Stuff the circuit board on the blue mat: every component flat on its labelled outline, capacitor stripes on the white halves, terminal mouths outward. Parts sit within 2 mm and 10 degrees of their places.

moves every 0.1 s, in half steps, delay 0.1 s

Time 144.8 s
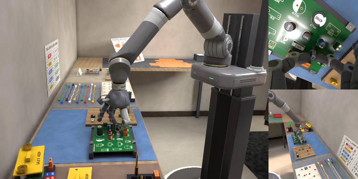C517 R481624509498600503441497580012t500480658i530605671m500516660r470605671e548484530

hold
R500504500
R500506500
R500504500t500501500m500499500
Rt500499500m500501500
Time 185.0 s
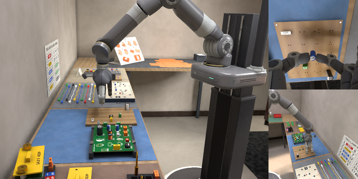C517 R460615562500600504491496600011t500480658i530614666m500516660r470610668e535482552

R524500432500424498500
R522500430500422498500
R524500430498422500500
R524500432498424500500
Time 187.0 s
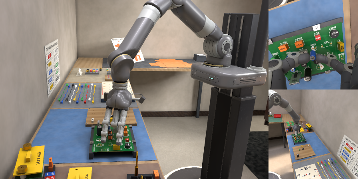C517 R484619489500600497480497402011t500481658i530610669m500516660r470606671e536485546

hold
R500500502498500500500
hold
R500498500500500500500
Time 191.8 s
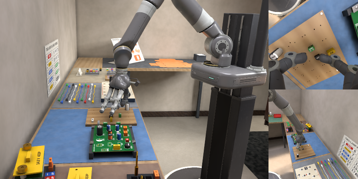C517 R482623557498600496454495412027t500473658i530625657m500524660r470618663e535474581

R500542500r500503497
R500520498r500504496
R502508498
Rr500506495
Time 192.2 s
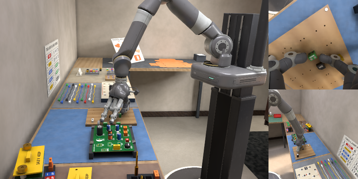C517 R481631557498600495453495412027t500474658i530625657m500524660r470615665e531478580

hold
hold
Rt500505500m500495500r500508493
Rr500507494
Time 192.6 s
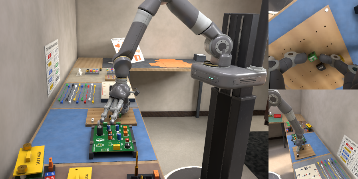C517 R482631557498600496453495412027t500474658i530625657m500524660r470618663e531478580

Rm500495500
Rt500499500m500498500
Rt500500499i500497502m500497498r500500499
Ri500495505r500496503
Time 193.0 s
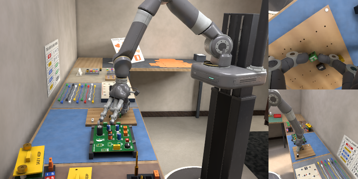C517 R482631557498600496453495412020t500477658i530625657m500521661r470624657e531478580

R500496500t500502499i500493506m500497498r500495504
R500490500i500492506r500493506
R500474500m500498500r500493505
R500454500i500495504r500492506
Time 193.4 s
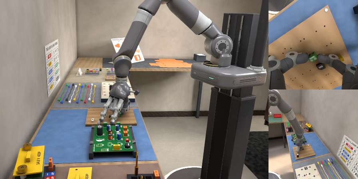C517 R482630557498600496453495412020t500476657i530618663m500520659r470619661e532477580

R499442490500504500500i500496503
R498438474500512500500
R495448447500526500500
R491466419500542498500e515492447
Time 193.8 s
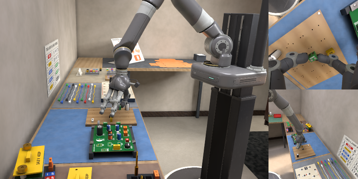C517 R481618555497600495449495414020t500477657i530612667m500520660r470612667e539470579

R489484395502550498500e506508428
R486496382502556500500e504518414
R487498378500558500500e504522408
R488500381500560500500e506528408
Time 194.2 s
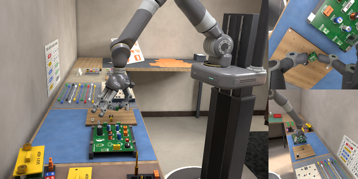C517 R479613533496600498421496439020t500477657i530611667m500520660r470611667e541471564

R486500380500560502500
R486500380500560502500
R489500379500560502500
R489500379500558502500i500499501m500497499r500499501
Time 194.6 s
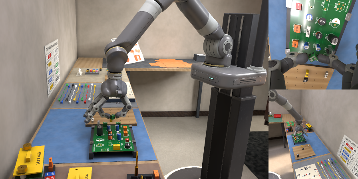C517 R475613503496600500401496487020t500477657i530611667m500520660r470611667e543481539

R486502380498558502500
R486508384498558502500
R489520399500550500500
R491534419500538502500
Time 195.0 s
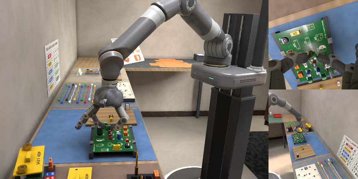C517 R473614479496600502404496527019t500477657i530611668m500520660r470611668e545493526

R493536447498526502500i500501499r500501499
R496524476498512502500
R499512494498504502500
Ri500499500r500499500
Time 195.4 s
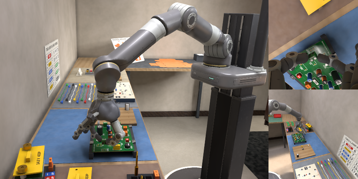C517 R471621466496600503412495547019t500477657i530611668m500520660r470611668e544506517

hold
R498500500
hold
hold
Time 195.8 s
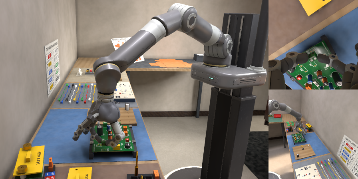C517 R471622466496600503412495547019t500477657i530610668m500520660r470610668e544506517

R500504500
R500510500
R500512500
R500512500
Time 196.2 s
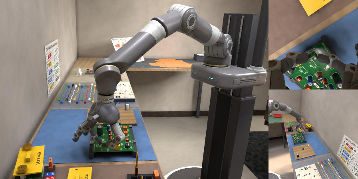C517 R471623466496600503412495547019t500477657i530610668m500520660r470610668e544507517

R500510500
R500508500
R500506500
R500506502
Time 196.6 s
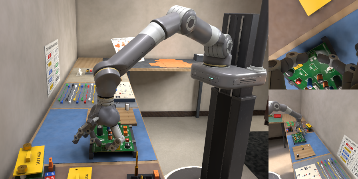C517 R471625466496600503412495547019t500477657i530610668m500520660r470610668e543509517

hold
hold
hold
R500498500
R500494500
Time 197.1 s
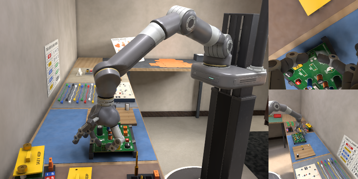C517 R471625466496600502412495547019t500477657i530610668m500519660r470610668e543509517

R502494502
hold
R500500500
R500504500
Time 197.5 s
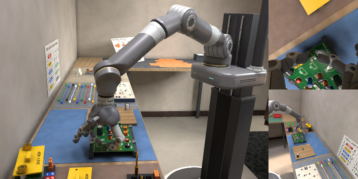C517 R471624466496600502412495547019t500477657i530610668m500520660r470610668e543508517

R500506500
R500504500
R500502500
hold
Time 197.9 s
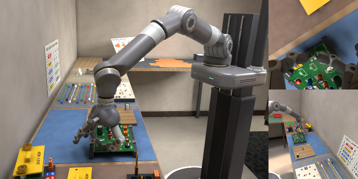C517 R471625466496600502412495547019t500477657i530610668m500520660r470610668e543509517

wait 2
R500502500
hold
R500502500
hold
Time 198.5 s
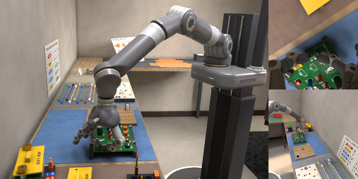C517 R471626466496600503412495547019t500477657i530610668m500520660r470610668e543509517

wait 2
R500504502
R500506502t500501500
R500504500m500499500
Rt500499500m500501500
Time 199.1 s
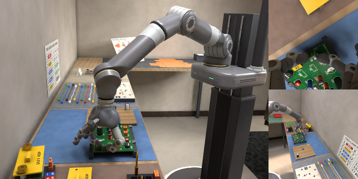C517 R471627467496600503412495547019t500477657i530610668m500520660r470610668e543509517

Rt500498500m500502500
Rt500497500m500503500
Rt500497500
Rt500499500i500503498m500503500r500503498
Ri500509494r500509494
Ri500510493r500510493
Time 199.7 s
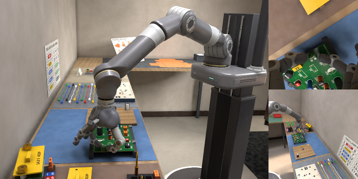C517 R471627466496600502412495547026t500474657i530610668m500523660r470610668e543509517

R500494500i500510493r500510493
R500484500i500507494r500507494
R500466502
R497452508500498500500t500504501i500502498m500495500r500502498
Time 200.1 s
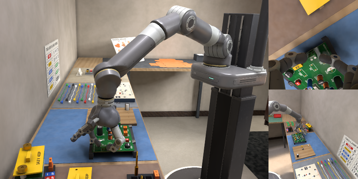C517 R471625466496600502412495547027t500474657i530623659m500524660r470623659e543508517

R492454523500494500500t500505501
R488468543500490498500t500505500m500495500
R480484567500486498500t500504500m500495500
R473496584500482500500t500503500m500495500
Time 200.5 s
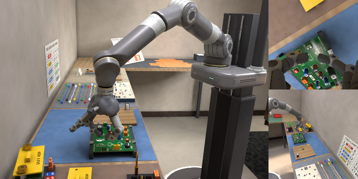C517 R470616471496600502410495543019t500478658i530622660m500520660r470622660e544501521

R470500594500478500500t500503500
R471500596502478500500t500499499i500502498m500498499r500502498
R471498596502478500500t500501498i500499500m500497498r500499500
R471498596500478500500t500500499i500502498m500499499r500502498
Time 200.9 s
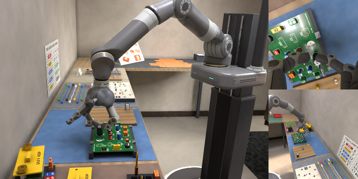C517 R464616492495600502404495528011t500480658i530622659m500515660r470622659e539493531

R471500596500478500500t500502499i500501499m500497499r500501499
R469500596500478500500i500501499r500501499
R469500596500478500500i500499501r500499501
R471500596500480500500t500501501i500505496m500503501r500505496
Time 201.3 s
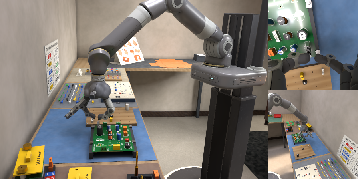C517 R457616513495600501401495511008t500481657i530619662m500513659r470619662e535488543

R472504594500480500500t500501501i500508493r500508493
R474514588500480500500i500505496m500503501r500505496
R478530572500484500500i500504497r500504497
R483546553500488500500
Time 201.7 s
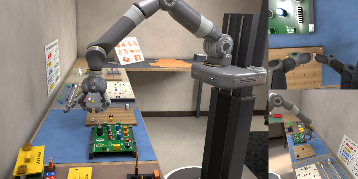C517 R451617534494600500400494494009t500482658i530623658m500515660r470623658e530487556

R492554527
R497552510
R500536502
R500518500
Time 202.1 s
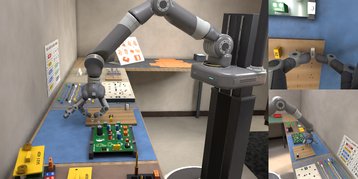C517 R449628541495600499401495489009t500482658i530624658m500515660r470624658e524494560

R500506500
hold
hold
hold
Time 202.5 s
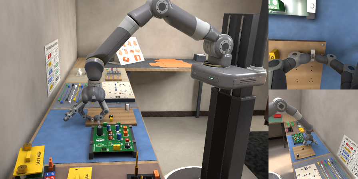C517 R449631541494600499401494489009t500482658i530624658m500515660r470624658e523495560

Rt500505500m500496500
hold
Rt500505500m500495500
Rt500504500m500495500
Rt500500499m500499499
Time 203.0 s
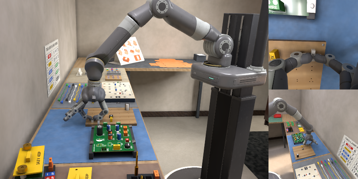C517 R449631541494600499401494489002t500486659i530624658m500512660r470624658e524495560

Rt500501498i500498502m500498498r500498502
R500498500i500496503r500496503
R500490500t500503499i500495504m500496499r500495504
R500472500i500496503m500496499r500496503
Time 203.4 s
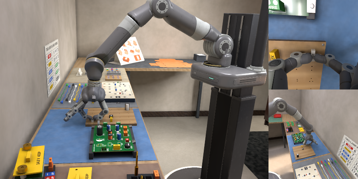C517 R449630541495600499401494489003t500486658i530621661m500512660r470621661e524495560

R500452500i500494505r500494505
R505436492i500494505r500494505
R514430479
R524436458i500499500r500499500
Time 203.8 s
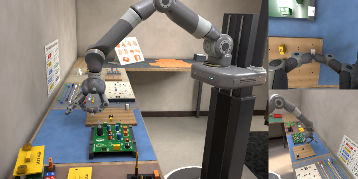C517 R449619540494600499401494489002t500486658i530615665m500512661r470615665e527489560

R538452435i500502498r500502498
R547472420i500501499r500501499
R550488414i500497502r500497502
R550496412
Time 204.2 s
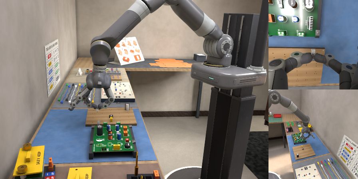C517 R458610525494600499401494489002t500486658i530615665m500512661r470615665e535481554

R552500412
R554500410
R552500410
R552500412
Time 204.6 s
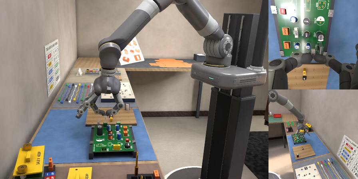C517 R471609502494600499401494489002t500486658i530611668m500512661r470611668e543480542

R552502414
R550508416
R545520422
R536534439
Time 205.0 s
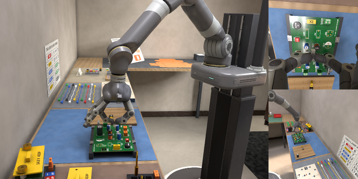C517 R482612484494600500401494489002t500486658i530611668m500512661r470611668e548482532

R521546462
R510544483
R505528494500500500500
R500512500
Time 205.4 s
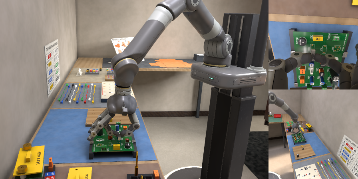C517 R485620478495600500401495489002t500486658i530611668m500512661r470611668e548487527

hold
hold
hold
hold
R502504500
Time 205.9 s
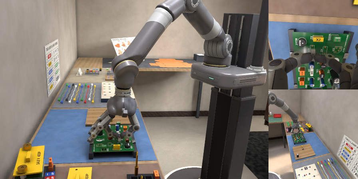C517 R485621478494600500401494489002t500486658i530611668m500512661r470611668e547488527

R502510500500498500500
R502514500
R500512500
R500510500
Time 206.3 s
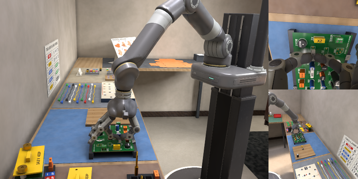C517 R486623478494600500401495488002t500486658i530611668m500512661r470611668e547489526

R500508500
R500506500
R500506500
hold
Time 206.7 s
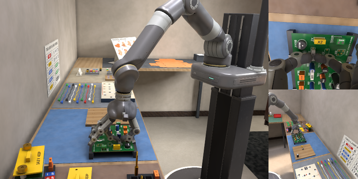C517 R486625478494600500401494488002t500486658i530611668m500512661r470611668e547490526

hold
hold
R500504502
R500506502t500501499m500497498
R500504500m500499500
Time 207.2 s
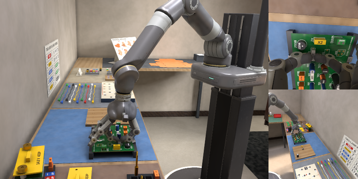C517 R486626478494600500401494488002t500486658i530611668m500512661r470611668e546491525

Rt500499500m500501500
Rt500498500m500503500
Rt500496500m500504500
Rt500497500i500506496r500506496
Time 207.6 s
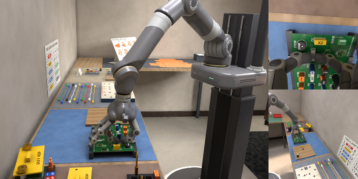C517 R486626478494600500401494488004t500485658i530611668m500513661r470611668e546491525

Ri500509493r500509493
Ri500510492r500510492
Ri500508493r500508493
R500494500
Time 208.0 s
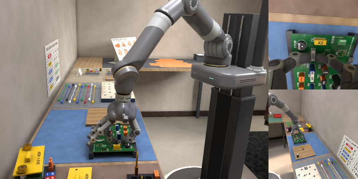C517 R486626478494600500401494488009t500483658i530618662m500516661r470618662e546491525

R500482502i500503497r500503497
R502462504e505476516
R501446508t500496500i500502499m500503500r500501499
R502444528500504500500t500490500m500510499
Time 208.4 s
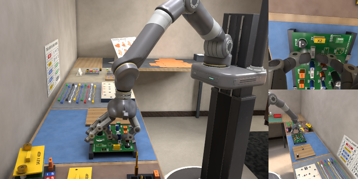C517 R486622479494600500401494488010t500483658i530623657m500516661r470623657e547488527

R504456551500508498500t500490500r500501500
R503474575500512498500
R502490595500514498500m500503500
R503498603500514500500
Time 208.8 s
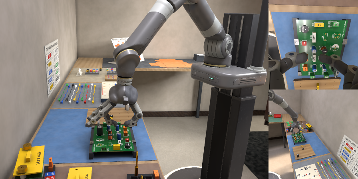C517 R486612489494600500400494494027t500474658i530625657m500525660r470625656e550478535

R503500605500514500500t500499500
R505500605502514498500
R503500605502516498500
R503500603500516498500
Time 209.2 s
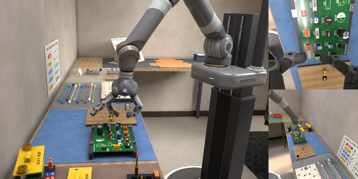C517 R487612513495600500400495505030t500472658i530625657m500525660r470625657e550471545

R505500603500514498500
R505500605500514500500
R503500605500516500500
R503500605502516498500
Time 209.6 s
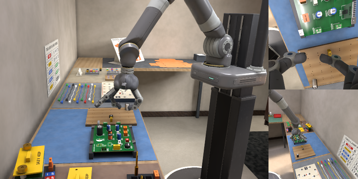C517 R488612536495600500402495517030t500472658i530625657m500526660r470625657e550466555

R503500603502514498500
R505500601500514498500
R505500605500516500500
R503504603500514500500
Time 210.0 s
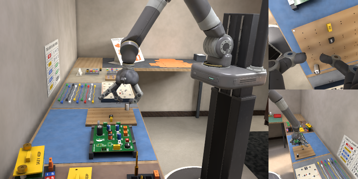C517 R489612559496600501404496528030t500472658i530625657m500526660r470625657e550463566

R504514597500514498500
R503532577502512498500
R501548554502508500500
R500556528
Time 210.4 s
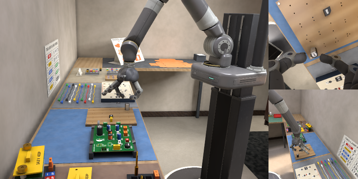C517 R490616580497600501408497538030t500472658i530625657m500526660r470625657e546464575

R501554512
R502538502
R500520498
hold
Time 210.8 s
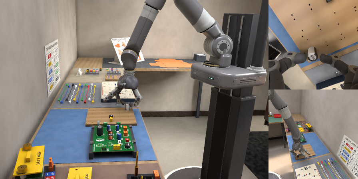C517 R490627584497600502408496540030t500472658i530625657m500526660r470625657e539470577

R500502500
hold
hold
Rt500505500m500496500
Rt500506500m500495500
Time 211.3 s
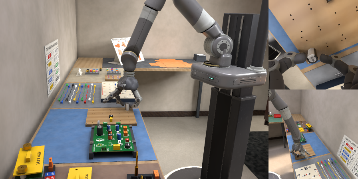C517 R490628584496600502408496540030t500472658i530625657m500525660r470625657e538471577

hold
Rt500504500m500495500
Rt500499499m500499499
Rt500500499i500497503m500496498r500497502
